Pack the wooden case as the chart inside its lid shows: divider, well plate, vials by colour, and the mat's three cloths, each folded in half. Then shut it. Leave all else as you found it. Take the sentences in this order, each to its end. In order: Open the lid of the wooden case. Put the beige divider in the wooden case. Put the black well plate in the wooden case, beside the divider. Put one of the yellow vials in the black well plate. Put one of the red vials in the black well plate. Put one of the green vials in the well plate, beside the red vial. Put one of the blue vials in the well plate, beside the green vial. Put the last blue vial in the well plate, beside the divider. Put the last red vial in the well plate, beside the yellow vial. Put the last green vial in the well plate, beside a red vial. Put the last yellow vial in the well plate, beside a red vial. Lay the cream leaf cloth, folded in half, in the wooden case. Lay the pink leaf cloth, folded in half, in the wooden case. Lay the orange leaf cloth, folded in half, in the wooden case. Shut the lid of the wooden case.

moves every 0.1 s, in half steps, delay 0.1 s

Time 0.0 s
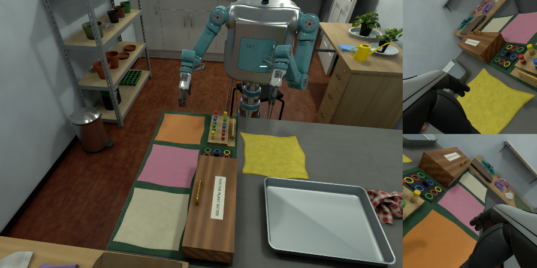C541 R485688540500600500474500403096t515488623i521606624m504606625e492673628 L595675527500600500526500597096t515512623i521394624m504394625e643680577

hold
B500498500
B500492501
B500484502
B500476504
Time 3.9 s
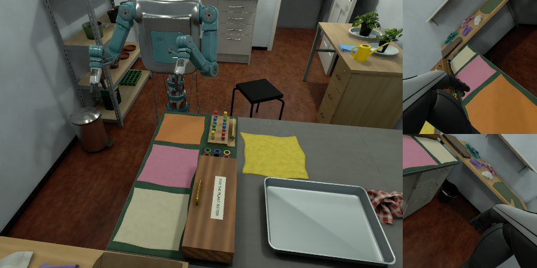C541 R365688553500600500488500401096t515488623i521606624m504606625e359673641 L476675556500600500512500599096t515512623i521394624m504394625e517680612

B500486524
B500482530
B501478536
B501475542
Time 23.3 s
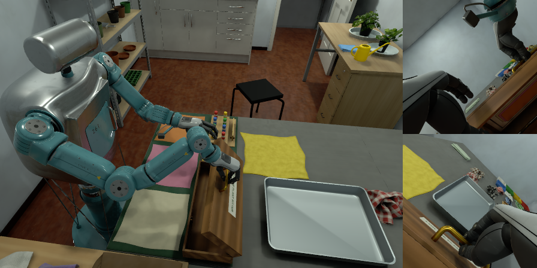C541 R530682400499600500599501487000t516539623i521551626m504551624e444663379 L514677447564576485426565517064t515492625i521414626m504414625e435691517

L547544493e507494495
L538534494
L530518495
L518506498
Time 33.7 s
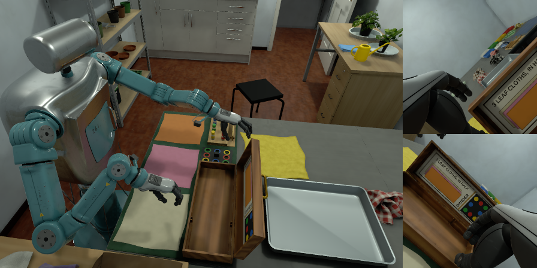C541 R480686379521598497597479488028t515525624i521568626m504568625e396683346 L541670447536593492409537520074t515497625i521408626m504409625e460661508

L413498546503498512500t500491500i500505500m500503499
L415500548503496512500t500499500i500502500m500501500
L415502548504496514500t500495500i500503500m500503500
L417504550504498514500t500504500i500500499m500499501
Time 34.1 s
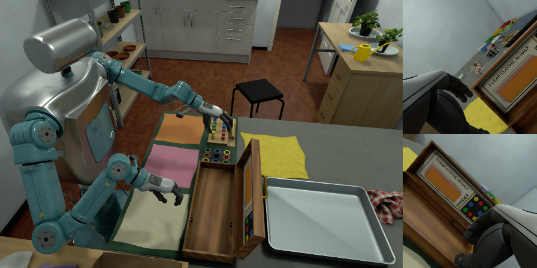C541 R480686379521598497597479488028t515525624i521568626m504568625e396683346 L522670456530595494407530519067t515493625i521411626m504411625e456668519

L419504551504498514500m500499500
L420506555503496512500i500499500e483516544
L420506555503496512500e481514546
L420510557504498514500
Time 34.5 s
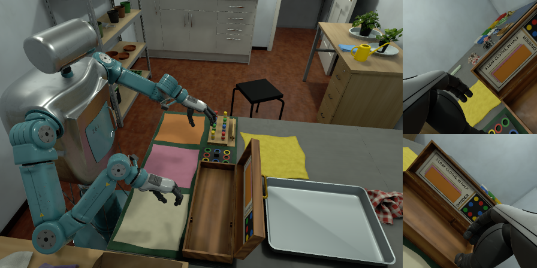C541 R480686379521598497597479488028t515525624i521568626m504568625e396683346 L505670467522597496404523517070t515495625i521411625m504411625e452672528

L422510559502498514500
L424512561501496512500
L426516561503496512500e477496565
L427518563503498512500e480472589
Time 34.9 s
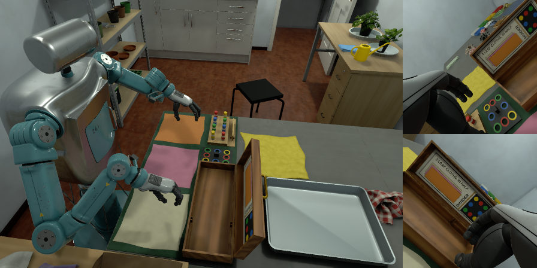C541 R480686379521598497597479488028t515525624i521568626m504568625e396683346 L488673480515599497402515516070t515496625i521411626m504411625e446676537

L436518558503498512500e477470583
L462512535e483484546
Le494494515
hold
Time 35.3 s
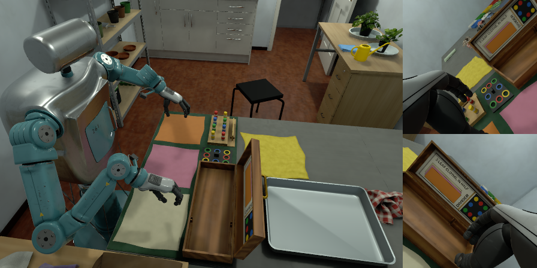C541 R480686380521598497597479488028t515525624i521568626m504568625e396683346 L477675489509600499402509515070t515496625i521411626m504411625e442672552

hold
B500500501
B501503507
B504509519
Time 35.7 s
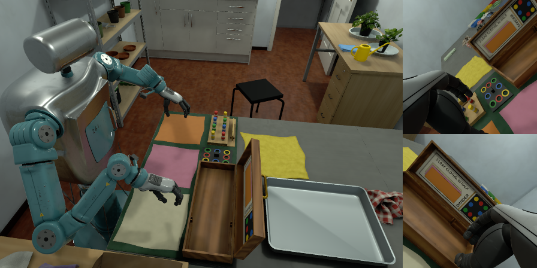C541 R480686380521598497597479488028t515525624i521568626m504568625e397683346 L477675489509600499401509515070t515496625i521411626m504411625e442671553

B506516533
B508523546
B509529556
B510533563
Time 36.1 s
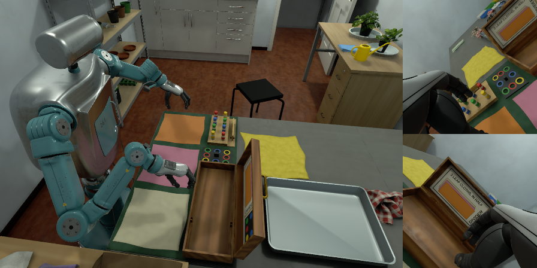C541 R492686401521598500598479499028t515525624i521568626m504568625e410683356 L476675509509600501400509503070t515496625i521411626m504411625e436671565

B510535569
B511537572
B511537572
B510535570
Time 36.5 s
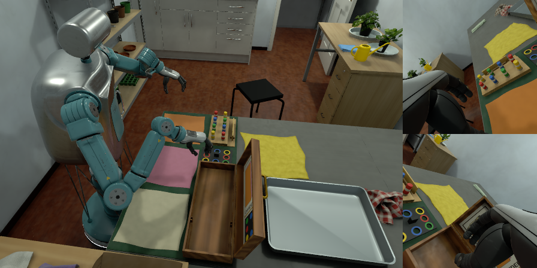C541 R507686445520598504596479520028t515525624i521568626m504568625e436683382 L468675547509600502402509482070t515496625i521411626m504411625e417671593

B509532565
B509529557
B508524547
B506517535
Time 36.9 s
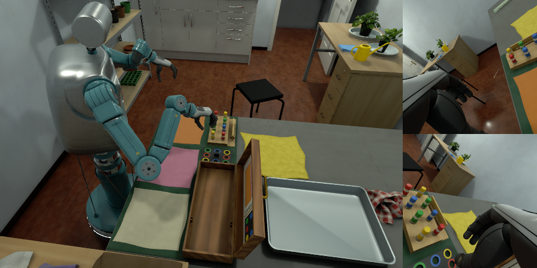C541 R512686485519598508590479538028t515525624i521568626m504568625e455683412 L455676579508600504407509464070t515496625i521411626m504411625e395671614

B503510522
B501504509
hold
hold
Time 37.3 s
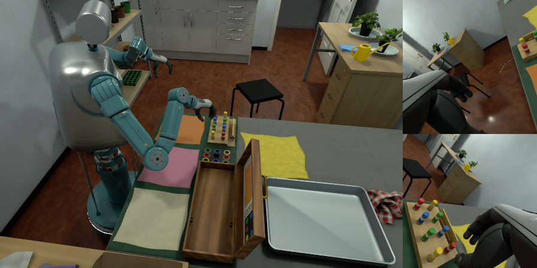C541 R512686497519598509588479543028t515525624i521568626m504568625e460683424 L449675587508600504409509458070t515496625i521411626m504411625e385671621

hold
hold
R517504512498508502500t500502500i500497500m500498500
R537508524498514504500t500503499i500497499m500499500
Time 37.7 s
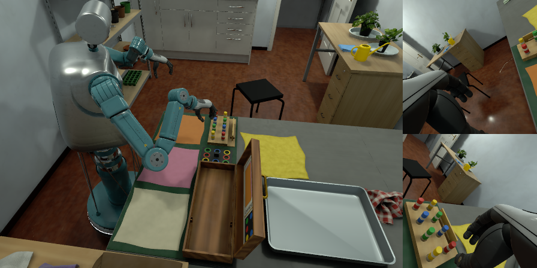C541 R512686497519598509588479543028t515525624i521568626m504568625e460683424 L450675587508600504409509459070t515496625i521411626m504411625e385671621

R552512536499520506500t501510498i500493498m500497499
R561518541497526508500t500501500i500499500m501500500
R564524545497528508500t500506499i500496500m500498500
R564528547497528508500t499497501i500502501m500499501
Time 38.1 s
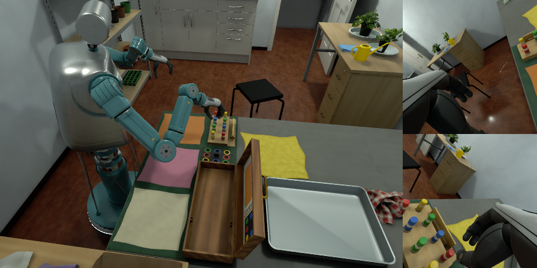C541 R524689505514599504595485528019t516531623i521564625m504566625e466683437 L450675587508600504409509458070t515496625i521411626m504411625e386671621

R564534545497528508500t500503500i500498500m500499500
R561536543499526508500t500497501i500503500
R559540542501526508500i500502500
R559544540501526508500
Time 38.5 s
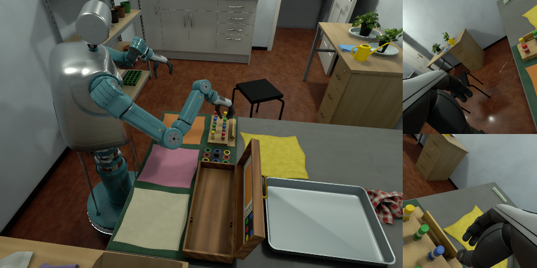C541 R536697514507600500599493509019t516531624i521564625m504565625e472681454 L450675587508600504409509458070t515496625i521411626m504411625e386671621

R555550538501524508500
R550554537501522506500
R537546528500518504500
R524534517500512502500
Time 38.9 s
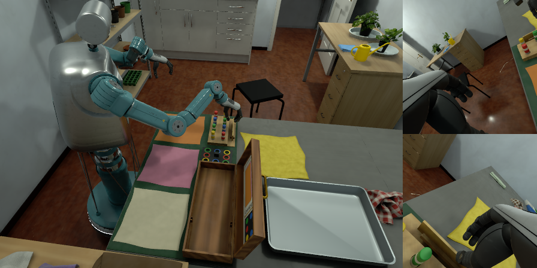C541 R547707522501600499600499492021t515529624i521565625m504565625e475676469 L450675587508600504409509458070t515496625i521411626m504411625e386671621

R511518507
hold
hold
hold
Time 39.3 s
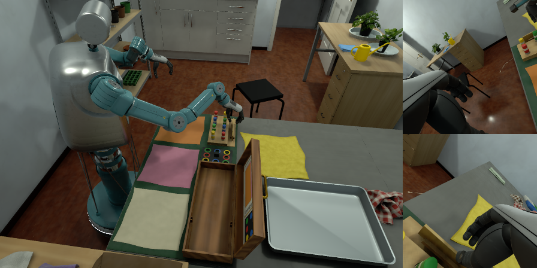C541 R549710524500600499599500488021t515529624i521565625m504565625e475674473 L450675587508600504409509458070t515496625i521411626m504411625e386671621

R502510500
R502520500
R502530502
R502534502502500500500
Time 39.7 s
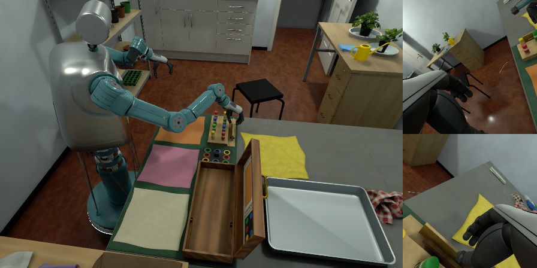C541 R550713523500600499599500488021t515529624i521565625m504565625e475675473 L450676587508600504409509458070t515496625i521411626m504411625e385671621

R500538500
R500536500
R500528500
R500520502
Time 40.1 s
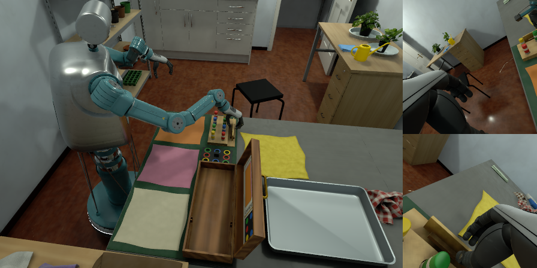C541 R550721524500600500599500488021t515529624i521565625m504565625e473676474 L450676587508600504409509458070t515496625i521411626m504411625e385671621

R500512502
hold
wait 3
Rt500502500i500498500m500498500
Rt500505500i500496500m500496500
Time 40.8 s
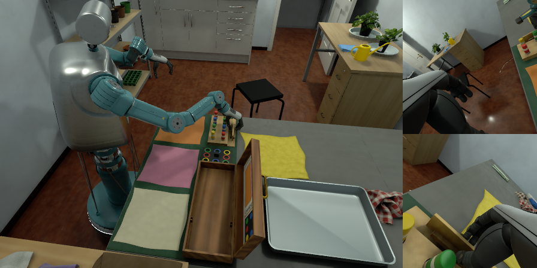C541 R550723524500600500599500488021t515529624i521565625m504565625e473677474 L450675587508600504409509458070t515496625i521411626m504411625e385671621

hold
Rt500504500i500496500m500496500
Rt500504500i500496500m500496500
Rt499504500i500496500m500496500
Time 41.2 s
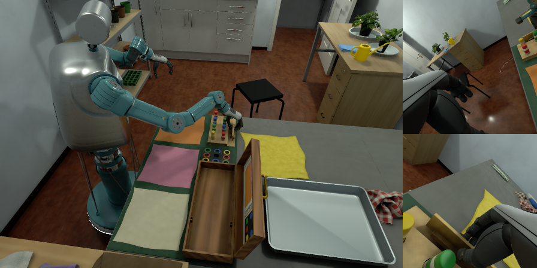C541 R550723524500600500599500488012t516534624i521561625m504561625e473677474 L450675587508600504409509458070t515496625i521411626m504411625e385671621

Rt499504500i500496500m500496500
Rt500504500i500496500m500496500
Rt500504500i500496500m500496500
Rt500501500i500499500m499500500
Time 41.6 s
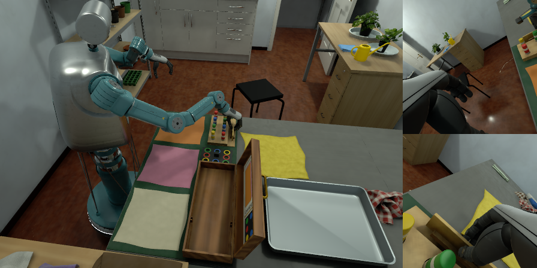C541 R550723524500600500599500488004t515537625i521556625m504556625e473677474 L450675587508600504409509458070t515496625i521411626m504411625e385671621

Rt501508497i500496498m500499499
Rt502515494i499492496m500496497
Rt502519492i499489495m501494497
Rt502517493
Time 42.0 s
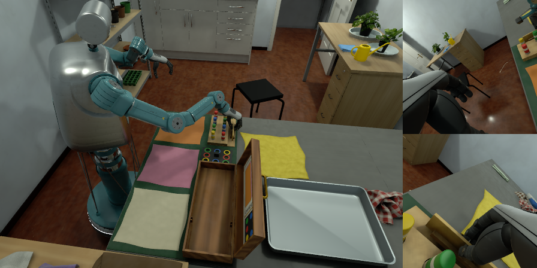C541 R550723524500600500599500488002t515539624i521556625m504556625e473677474 L450676587508600504409509458070t515496625i521411626m504411625e385671621

hold
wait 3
R500498500
hold
hold
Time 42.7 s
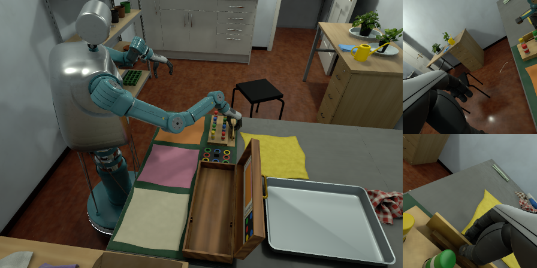C541 R550723524500600500599500488001t515540624i521555625m505556625e473677474 L450675587508600504409509458070t515496625i521411626m504411625e385671621

R500500500
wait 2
R500496500
R500492500
R500486500
R500482500
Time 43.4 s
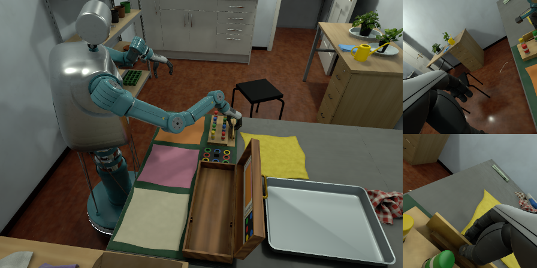C541 R550722524500600500599500488001t515540624i521555625m505556625e473676474 L450675587508600504409509458070t515496625i521411626m504411625e385671621

R500476500
R500472500
R500468500e511490495
R500464500
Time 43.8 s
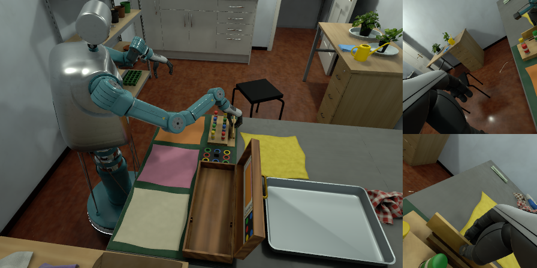C541 R550717524500600500599500488001t515540624i521555625m505556625e474676474 L450675587508600504409509458070t515496625i521411626m504411625e385671621

R500460500
R500462500
R500476500
R500490500
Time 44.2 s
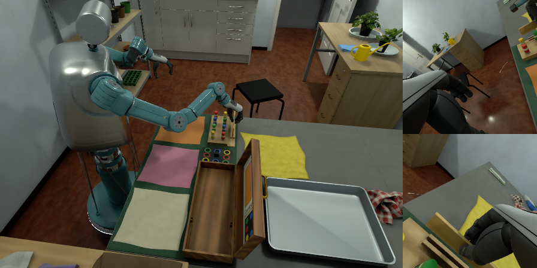C541 R550709524500600500599500488001t515540624i521555625m505556625e476674473 L450675587508600504409509458070t515496625i521411626m504411625e385671621

hold
hold
R493482489500506502500
R483464474500512502500t501516494m500493497
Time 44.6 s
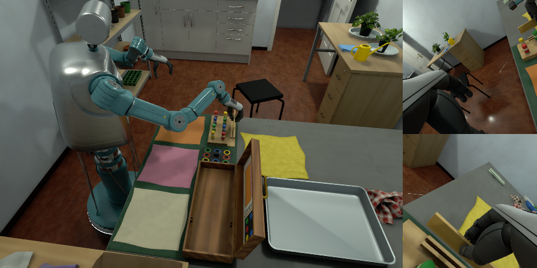C541 R550708524500600500599500488001t515540624i521555625m505556625e476673473 L450676587508600504409509458070t515496625i521411626m504411625e385671621

R470456453500520500500
R461462436498526500500
R453476423498530502500
R452488417498534502500
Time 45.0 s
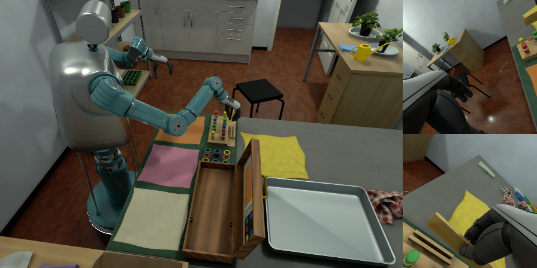C541 R544700515500600501597500475001t515540624i521555625m505555625e475676468 L450675587508600504409509459070t515496625i521411626m504411625e385671621

R452496415498534502500
R454498415498532500500
R462496430500526500500e471530475
R469496441500522500500e447544528
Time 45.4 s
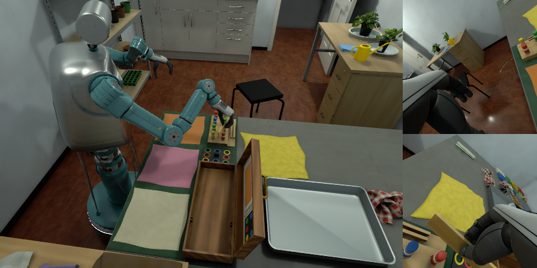C541 R534698497500600500588500453001t515540624i521555625m505555625e471683458 L450676587508600504409509458070t515496625i521411626m504411625e385671621

R472500445498522502500e438544553
R468504433496524502500e439538551
R465502419498528502500e446530538
R464502410498532502500e453524528
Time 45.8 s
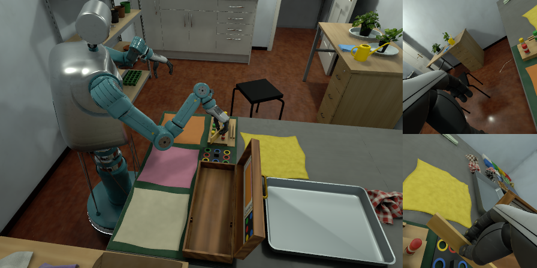C541 R528697484500600501580500439001t515540624i521555625m505555625e459691465 L450676587508600504409509458070t515496625i521411626m504411625e385671621

R467500407496534500500e464516516
R473502404496532500500e476512505
R477502404498532502500e487508493
R483502403498532502500e495504494
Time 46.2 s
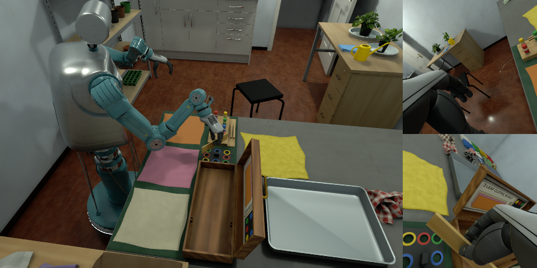C541 R521697465500600501563500423001t515540624i521555625m505555625e451695468 L450676587508600504409509458070t515496625i521411626m504411625e385671621

R487502403498532500500
R487502403498530500500
R489502403498530500500
R489504403498532500500
